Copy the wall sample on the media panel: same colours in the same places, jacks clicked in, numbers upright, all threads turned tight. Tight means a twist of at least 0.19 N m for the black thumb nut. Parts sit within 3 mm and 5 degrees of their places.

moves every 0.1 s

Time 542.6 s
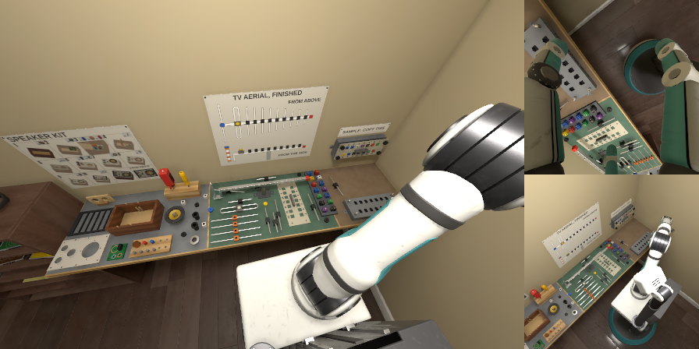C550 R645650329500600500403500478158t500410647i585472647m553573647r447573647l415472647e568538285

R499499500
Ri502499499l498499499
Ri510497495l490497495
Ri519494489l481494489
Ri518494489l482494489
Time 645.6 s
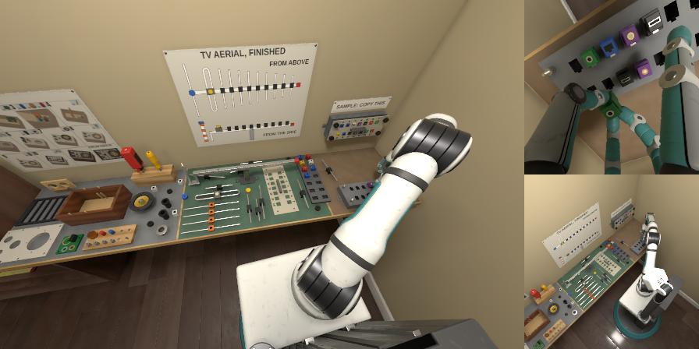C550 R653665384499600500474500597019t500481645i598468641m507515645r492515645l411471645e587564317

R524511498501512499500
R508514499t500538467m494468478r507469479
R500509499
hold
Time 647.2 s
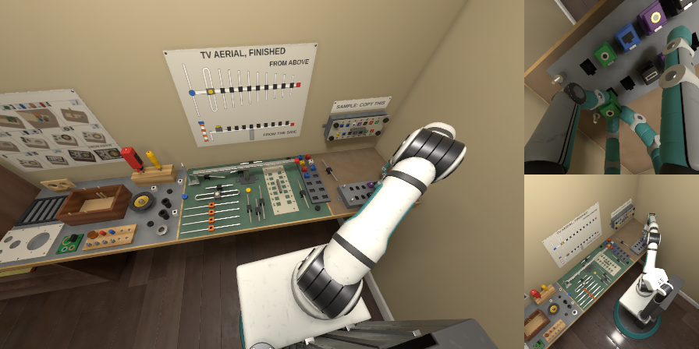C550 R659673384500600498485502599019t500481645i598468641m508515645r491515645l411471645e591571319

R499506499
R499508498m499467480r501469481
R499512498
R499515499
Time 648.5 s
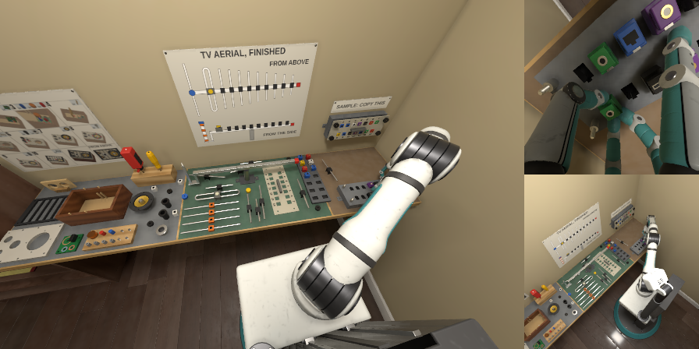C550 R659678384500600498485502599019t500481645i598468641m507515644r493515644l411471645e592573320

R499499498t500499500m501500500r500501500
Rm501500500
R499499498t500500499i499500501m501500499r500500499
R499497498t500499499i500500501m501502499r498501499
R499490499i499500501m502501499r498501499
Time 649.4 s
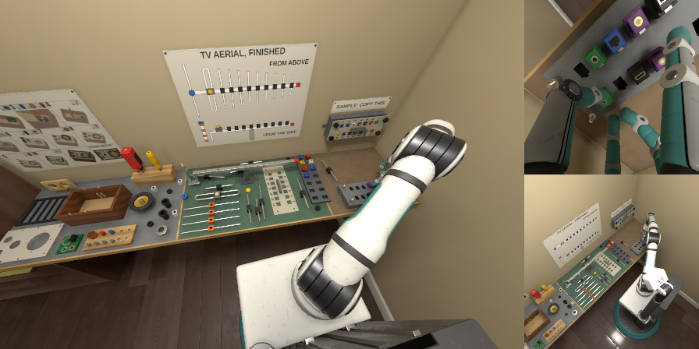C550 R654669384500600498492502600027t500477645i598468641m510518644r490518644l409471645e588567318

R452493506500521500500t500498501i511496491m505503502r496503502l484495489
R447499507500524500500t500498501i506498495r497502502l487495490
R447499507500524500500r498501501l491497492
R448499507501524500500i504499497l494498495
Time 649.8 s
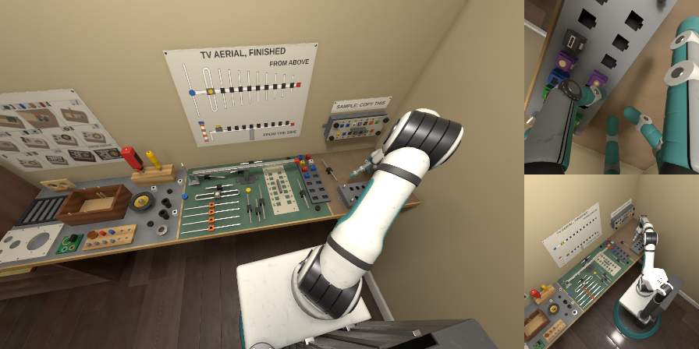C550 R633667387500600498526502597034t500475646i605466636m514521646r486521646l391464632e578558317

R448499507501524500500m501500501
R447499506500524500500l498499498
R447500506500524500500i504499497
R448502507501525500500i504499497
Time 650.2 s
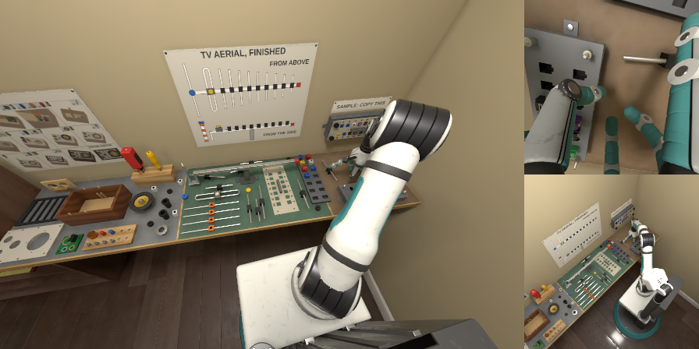C550 R610668391500600499558501581035t500475646i608465633m515521647r485521646l388463630e567552316

R449504507501525500500i504498496
R449505507500524500500
R448505507500524501500i503499497
R448505507501524501500
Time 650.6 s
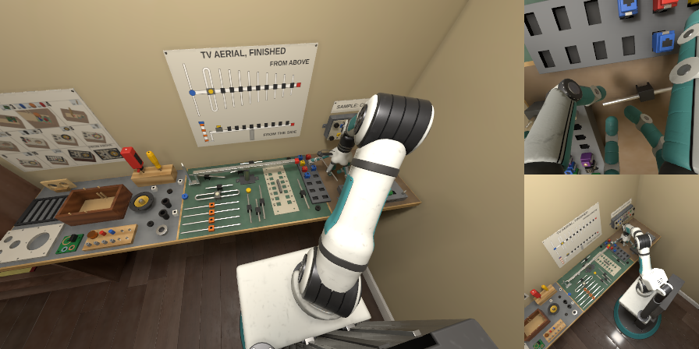C550 R588670395500600499584500555035t500475646i610464631m515521647r485521646l388463629e558549317

R449505506501524500500
R452504506501522500500
R457504506500520501500
R468503505500515501500
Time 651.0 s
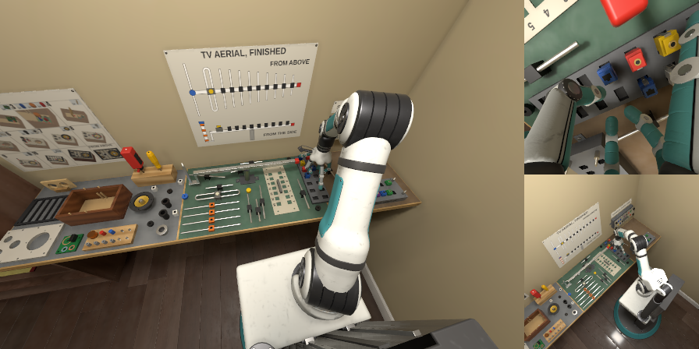C550 R567672398500600500597500524035t500475646i611464631m515521647r485521646l388463629e550548318

R479502502500510500500
R490500500501505500500
hold
hold
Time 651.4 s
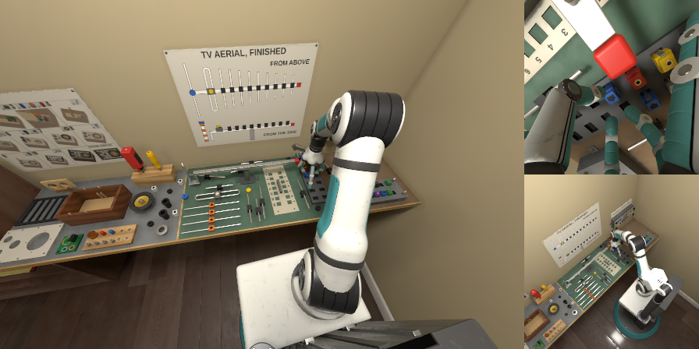C550 R561673399501600500599499515035t500475646i611464631m515521647r485521646l388463629e548548319

hold
hold
hold
R502500499
hold
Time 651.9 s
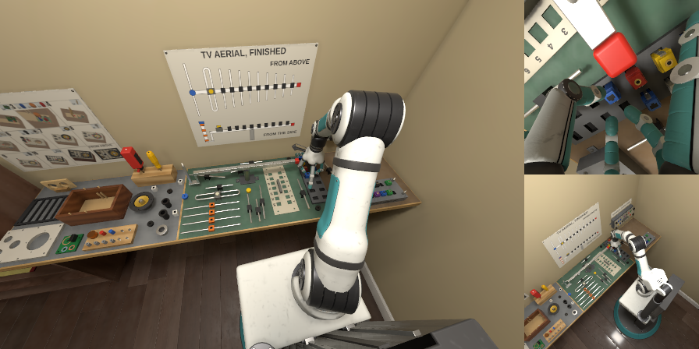C550 R562673399500600500599500515035t500475646i611464631m515521647r485521646l388463629e548548319

hold
hold
R500507499
R500514500
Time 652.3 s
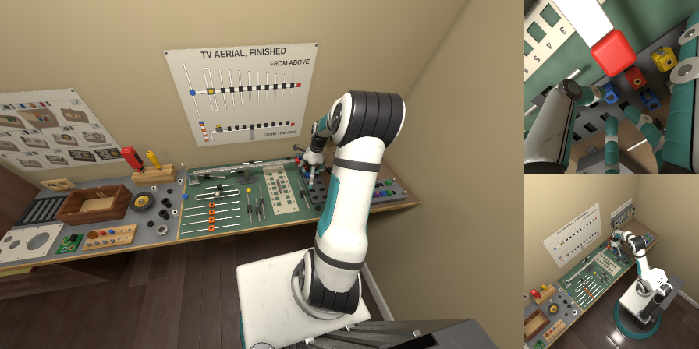C550 R562674399500600500599500515035t500475646i611464631m515521647r485521646l388463629e548549320

R500517500
R501515499t500501501i502499498m499498500r500499501
R501509498t500504501m497495500r502497501
Rt500508500r504494500
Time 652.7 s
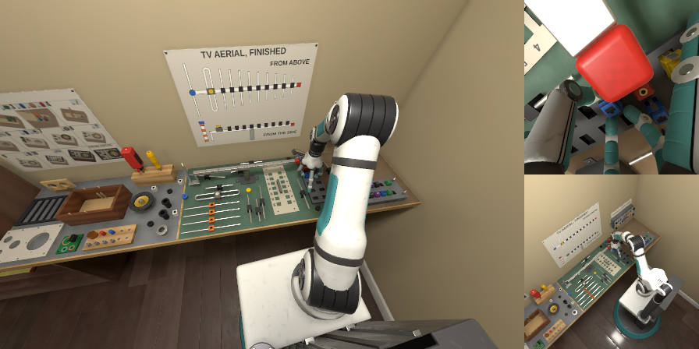C550 R562681399500600500599500515033t500476647i612464630m514520647r486520647l388463629e549551322

Rt500506500m496495500r503495500
Rm496495500r504495500
Rt500509495m495493496r505494496l501500501
Rt500524484i497501503m487482486r513483487l504501503
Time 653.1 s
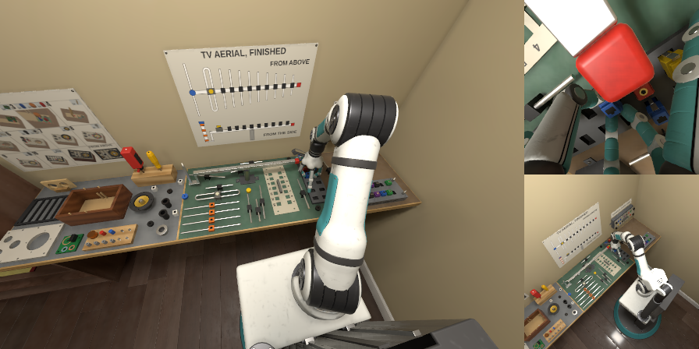C550 R562681399500600500599500515025t500479648i613463629m512517648r488517648l388463629e549551323

Rt500534473i494502506m482475477r518475477l506502505
R500498499t500531477i492503507m484477481r515476481l506502505
R500491499t500533475i493502506m485474480r514474480l506502505
R501481499t500536470i494502505m484471476r514471477l506502505
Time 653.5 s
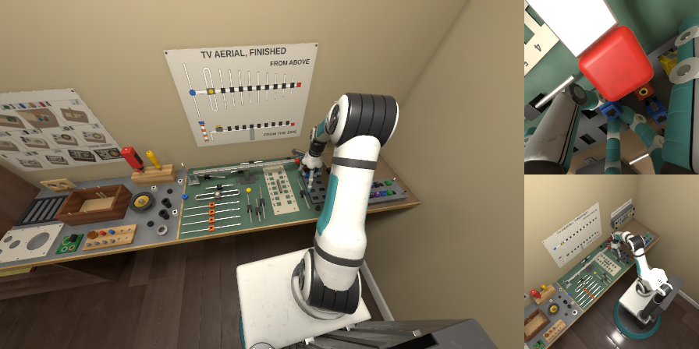C550 R562680398500600500599500515020t500482646i607465635m508516646r492516645l393465634e549550322

R504468498500499500500t500536469i494502505m484470475r515470476l506502504
R509461494500497500500r514470476l506502504
R523470486500483500500t500536469m485470475l506502504
R538485477499469500500t500537469m485469474r514469475l506503504
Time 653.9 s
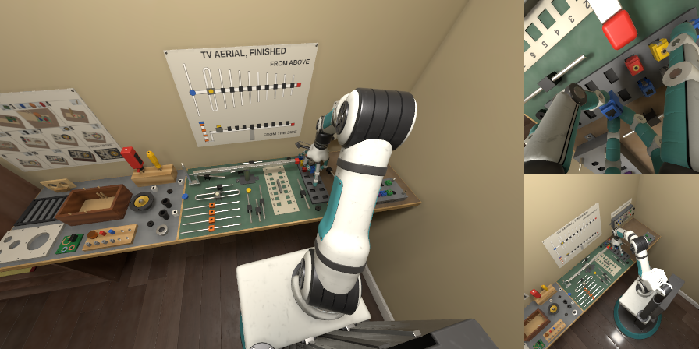C550 R565667397500600501598500520020t500482645i600467640m508516646r492516645l400467639e549545314

R546494473499464500500l506503504
R548498472500464500500t500537468m485468473l507502504
R548499473500464500500r513468475l506502503
R547500472500464500500
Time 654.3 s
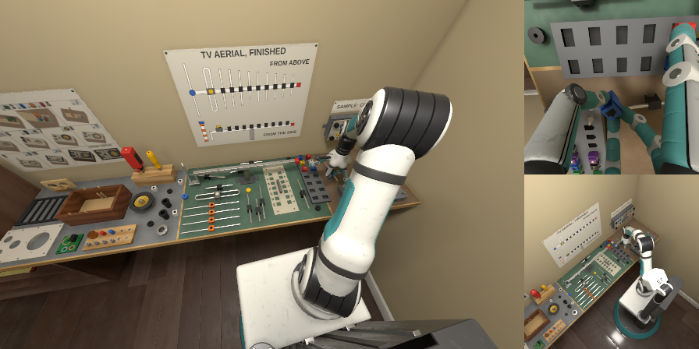C550 R587665384500600500569500572020t500482645i600468640m508516646r492516645l408470644e556542308

R547499472500464500500m486468474
R547499472500464499500
R547499472499464499500
R546500472499465499500
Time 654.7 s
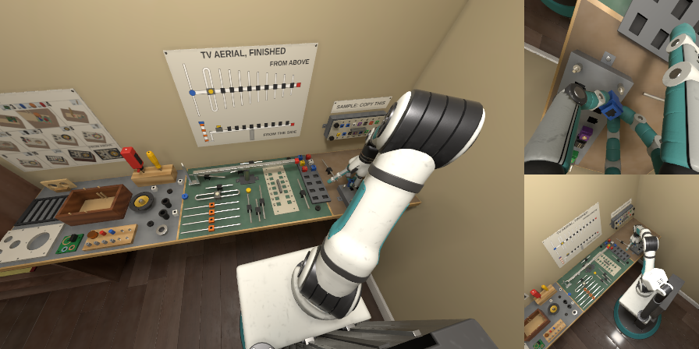C550 R605665374499600500529500596020t500482645i600468640m508516645r492516645l410471645e563542303

R542503475500468499500m487467474r512468475
R535506479500473499500
R520511488500484500500
R506515496m488467474r511468476
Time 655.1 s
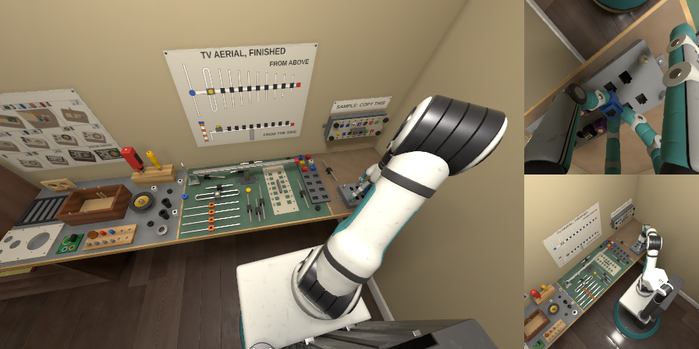C550 R622668364499600500485500599020t500482645i600468640m509516646r492516645l410471645e569544303

R500510499
R499503499500500499500
R499499499500500499500m489467475r510467476
hold
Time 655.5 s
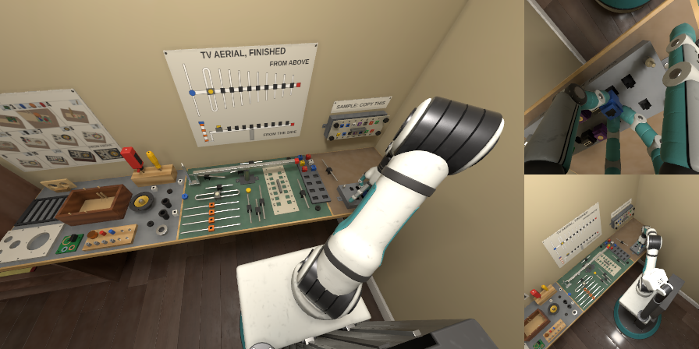C550 R622671364500600500484500599020t500482645i600468640m509515646r492516645l410471645e570545303

hold
R499503499500501499500
R498507499500502499500m490467475r509467477
R499508499500502499500
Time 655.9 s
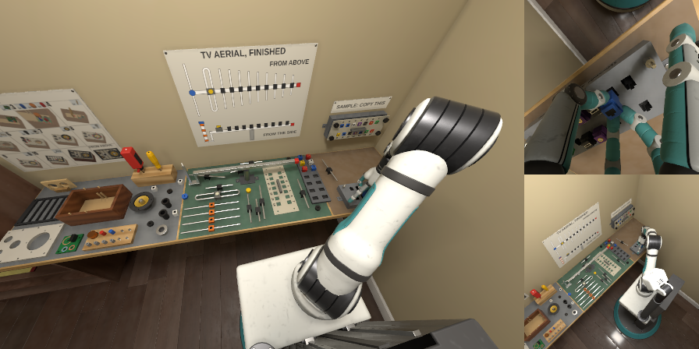C550 R622672364501600500486500599020t500482646i600468640m509515646r492515645l410471645e570545304

R500507499
R499509499
R499512499r508467477
R500515499
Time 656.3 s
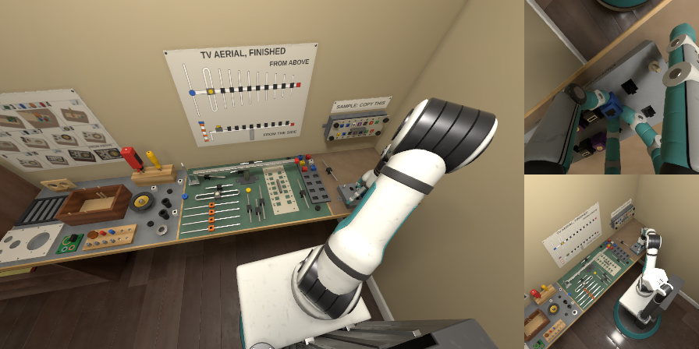C550 R622676364501600500486500599020t500481646i600468640m509515645r492515645l410471645e571547306

R500517499m491467476r507468477
R499513498
R499511498m481472475r518472475
hold
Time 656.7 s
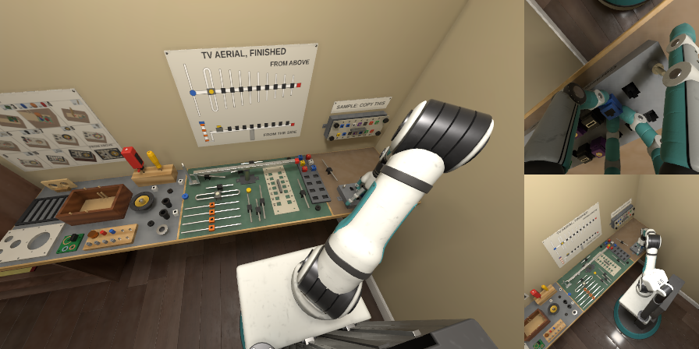C550 R622678364502600500486500599019t500481645i600468640m508515645r492515644l410471645e573548307

hold
R499506499
R499501499t500530478m486477482r513477482
R499500499t500511494m495491495r505491495
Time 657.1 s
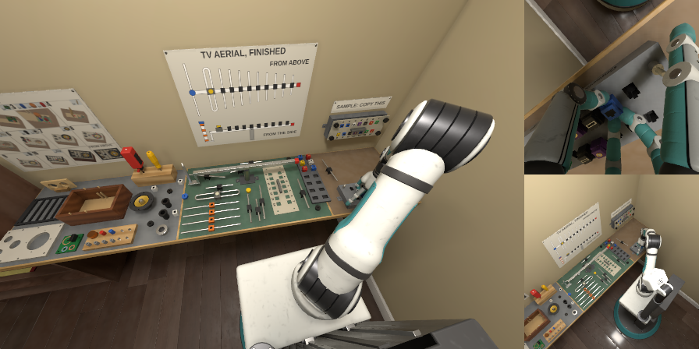C550 R622678364502600500486501599019t500482645i600468640m507516645r493516644l410471645e572547307

Rt500499500m500499500r500500501
R499499499m501500500r499500500
Rm501500500r499500500
R500499499t500500499m501500499r499500499
R500497499t500498499m502502499r498502499
R500490499r498502499
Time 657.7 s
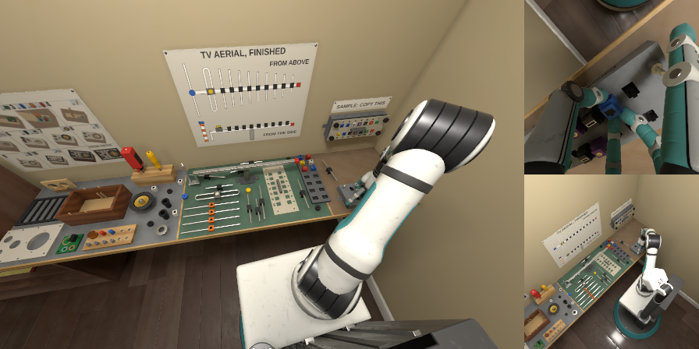C550 R622678364501600500486501599025t500478645i600468640m509518645r492518645l410471645e572547306

R498481500500501500500m502502500
R490475508500508500500i503499498m502502501r498502501l495498497
R481475517501517500500t500499501i507498494m504502501r496502501l486495492
R470483528501526500500t500498502i510497492m504502502r496501502l484495490
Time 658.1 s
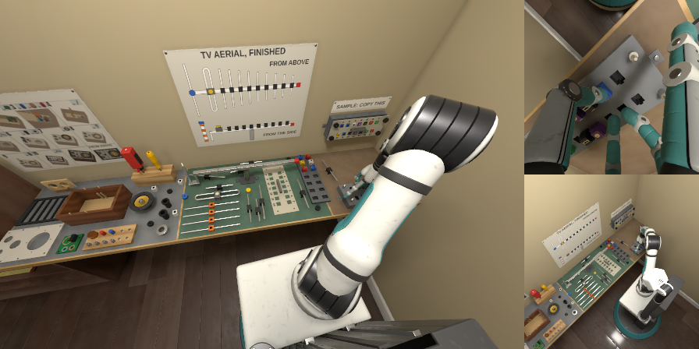C550 R619670366501600500495500600029t500477645i601467639m511520645r490520645l408470644e567544304

R463494535500533501500r496501501l485495490
R460499538500535501500t500498501i506498495m502501501r497501501l489497492
R460500538500536500500i504499496l493498494
R460502537501536500500i504499496m501500500l496499496
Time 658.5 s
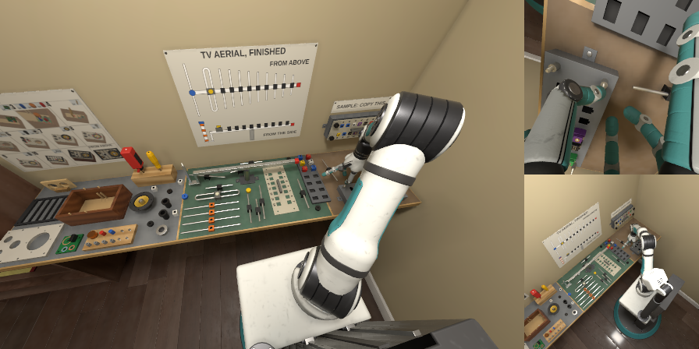C550 R604667382501600499542500591035t500475647i609465633m514521646r485521646l390464632e562546311

R460504537501536501500m501500500
R461507536501536501500l496498496
R462508536501536501500l496498496
R463507535501534500500
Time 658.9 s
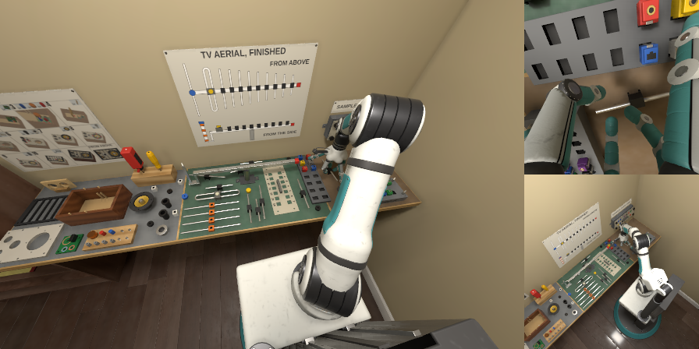C550 R584670400500600499586500550036t500474647i609465633m515521647r485521646l390464632e557551320

R466506532501531500500l497499497
R474505523501523501500
R484503514501515501500
R493501506501508500500
